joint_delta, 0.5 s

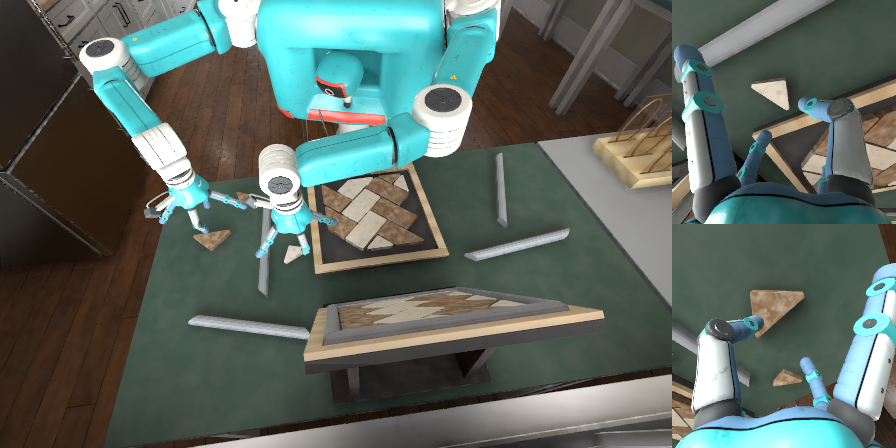R joints 69 63 -70 102 -95 83 30, 467 -283 62, 1 0 -100, -92 -40 -1, 62, tips 0 -37 123, 96 0 108, 0 37 123, -96 0 108. L joints 87 10 -76 61 -95 85 -73, 488 -39 58, -1 1 -100, -78 -63 0, 46, tips 0 30 123, 93 0 112, 0 -30 123, -90 0 114. Torso joints 406. Base. Camera 832 152 629, -57 -16 -81, -21 98 -5

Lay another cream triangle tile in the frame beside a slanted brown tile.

R498507502477503500487501t500499500i500500500m500500500r501500501 L515444499412498488471501t500500500i503500497m500500500r496500496
